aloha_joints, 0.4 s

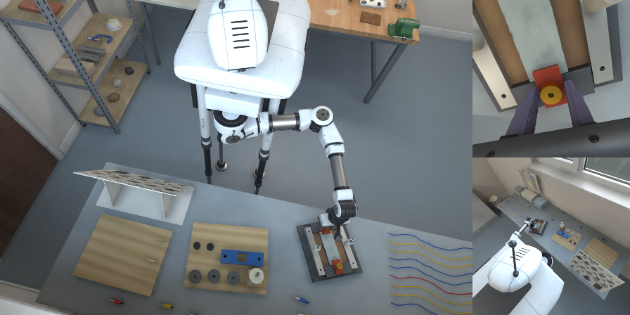R joints -113 97 102 97 84 77 -2, 463 481 71, 1 0 -100, 34 -94 1, 34. Torso joints 673. Base. Camera 888 141 1284, -48 -8 -87, -22 98 3
[-1.964, 1.688, 1.776, 1.686, 1.468, 1.343, -0.042, 0.31, 0.673, 0.000, 0.000, 0.000]

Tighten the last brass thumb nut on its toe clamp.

[-1.961, 1.704, 1.795, 1.692, 1.464, 1.321, -1.032, 0.31, 0.675, 0.000, 0.000, 0.000]
